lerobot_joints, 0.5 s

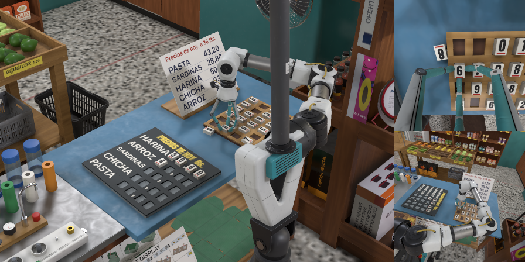R joints 88 63 -77 96 -94 95 -30, 544 -319 29, 0 0 -100, -47 -88 0, 29, tips 0 -20 199, 18 11 199, -18 10 199. Torso joints 254. Base. Camera -830 1106 1383, 60 -56 -57, -67 -74 1
{"j1.pos": 88.0, "j2.pos": 63.1, "j3.pos": -77.2, "j4.pos": 95.8, "j5.pos": -94.1, "j6.pos": 94.9, "j7.pos": -30.1, "grip.pos": 16, "thumb_x.pos": 0.0, "thumb_y.pos": -20.2, "thumb_z.pos": 199.4, "index_x.pos": 18.0, "index_y.pos": 11.1, "index_z.pos": 199.5, "middle_x.pos": -17.7, "middle_y.pos": 10.5, "middle_z.pos": 199.2, "t1.pos": 254.0, "forward.pos": 0.0, "left.pos": 0.0, "turn_left.pos": 0.0}

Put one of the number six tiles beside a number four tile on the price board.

{"j1.pos": 91.3, "j2.pos": 59.1, "j3.pos": -77.3, "j4.pos": 98.3, "j5.pos": -92.2, "j6.pos": 98.0, "j7.pos": -11.7, "grip.pos": 8, "thumb_x.pos": 0.0, "thumb_y.pos": -12.5, "thumb_z.pos": 197.2, "index_x.pos": 6.6, "index_y.pos": 3.2, "index_z.pos": 195.2, "middle_x.pos": -10.2, "middle_y.pos": 6.6, "middle_z.pos": 196.6, "t1.pos": 253.7, "forward.pos": 0.1, "left.pos": -0.1, "turn_left.pos": 0.0}
